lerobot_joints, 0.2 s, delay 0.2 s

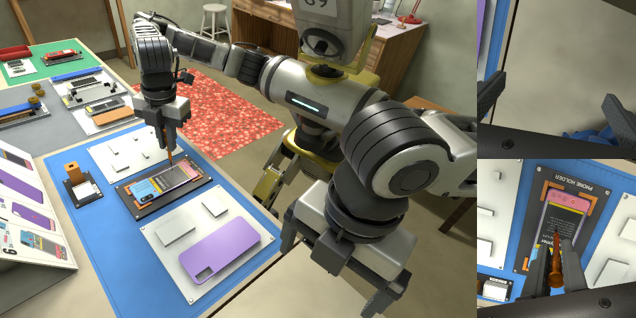R joints 115 47 -94 110 -69 98 -140, 392 -181 112, 1 0 -100, -40 92 0, 13. L joints 133 44 -114 88 -60 99 -141, 450 250 177, 0 0 -100, 0 100 0, 110. Torso joints 232. Base. Camera 661 275 523, -56 -49 -66, -68 73 4
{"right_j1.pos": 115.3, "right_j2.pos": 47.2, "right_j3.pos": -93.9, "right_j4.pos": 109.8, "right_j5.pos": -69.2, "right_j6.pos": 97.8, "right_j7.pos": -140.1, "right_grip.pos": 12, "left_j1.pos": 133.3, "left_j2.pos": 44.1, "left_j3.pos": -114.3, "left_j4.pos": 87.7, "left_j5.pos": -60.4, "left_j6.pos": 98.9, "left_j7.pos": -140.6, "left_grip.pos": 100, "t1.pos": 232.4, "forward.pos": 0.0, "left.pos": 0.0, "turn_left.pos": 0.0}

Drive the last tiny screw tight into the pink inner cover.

{"right_j1.pos": 113.9, "right_j2.pos": 47.3, "right_j3.pos": -90.7, "right_j4.pos": 117.9, "right_j5.pos": -67.5, "right_j6.pos": 97.0, "right_j7.pos": -156.4, "right_grip.pos": 0, "left_j1.pos": 133.3, "left_j2.pos": 44.1, "left_j3.pos": -114.3, "left_j4.pos": 87.7, "left_j5.pos": -60.4, "left_j6.pos": 99.0, "left_j7.pos": -140.6, "left_grip.pos": 100, "t1.pos": 232.1, "forward.pos": 0.1, "left.pos": 0.1, "turn_left.pos": 0.0}
